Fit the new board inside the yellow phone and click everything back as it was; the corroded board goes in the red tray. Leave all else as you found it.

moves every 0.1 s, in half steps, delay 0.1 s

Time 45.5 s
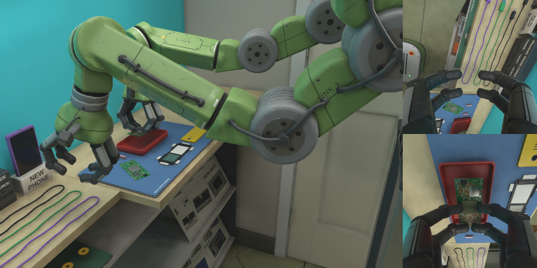C526 R457608478491598482590500456019t519482631i518518632m482509628r482491628e538550472 L443589393468595507406468513025t518521631i518479631m482480631r482521631e534557374

R502508501497500501500t500504498i500493497m500501501r500499501
R504518501i500494497m500502501
R504524501495500502500r500498501
R502526501494500504500t500503498
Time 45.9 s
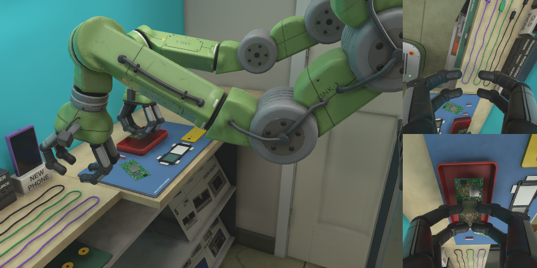C526 R457611478491598480590500456019t519482632i518518632m482510629r482490629e538552473 L443589393468595507406468513025t518521631i518479631m482480631r482521631e534557374

R502522501i500495498m500501501
R502514501497500501500t500502499i500496498
R502506501t500501500i500499500m500500499
Rt500499500i500501500m500500499
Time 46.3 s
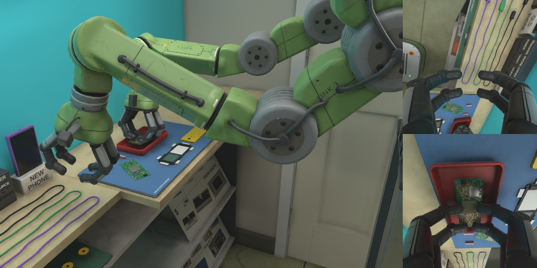C526 R457615478490597478590500456020t519482632i518518632m482511629r482489629e538552473 L443589393468595507406468513025t518521631i518479631m482480631r482521631e534557374

Ri500502500m500501500r500499500
Rt500498500i500503500m500503500r500498500
Rt500497500i500504500m500503500r500497500
Rt500494500i500507500m500508500r500492500
